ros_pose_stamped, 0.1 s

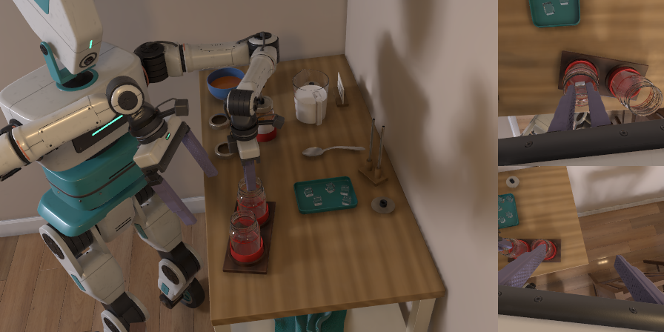R 518 -51 372, 38 18 -90, 43 -90 0, 128. L 417 201 149, 0 0 -100, 77 -63 0, 21. Base. Camera 1151 -548 1163, -52 53 -67, 76 64 -8
right_pose: {position: {x: 0.5175, y: -0.0508, z: 0.3725}, orientation: {x: -0.952, y: -0.213, z: -0.213, w: 0.048}}
right_gripper: {position: 0.1280}
left_pose: {position: {x: 0.4169, y: 0.2013, z: 0.1494}, orientation: {x: 0.904, y: 0.427, z: 0.000, w: 0.002}}
left_gripper: {position: 0.0207}
base: {forward: 0.0000, left: 0.0000, turn_left: 0.000}

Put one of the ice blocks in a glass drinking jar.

right_pose: {position: {x: 0.5178, y: -0.0508, z: 0.3725}, orientation: {x: -0.952, y: -0.213, z: -0.213, w: 0.048}}
left_pose: {position: {x: 0.4175, y: 0.2004, z: 0.1234}, orientation: {x: 0.904, y: 0.427, z: 0.000, w: 0.003}}
left_gripper: {position: 0.0000}
base: {forward: -0.0002, left: 0.0000, turn_left: 0.000}
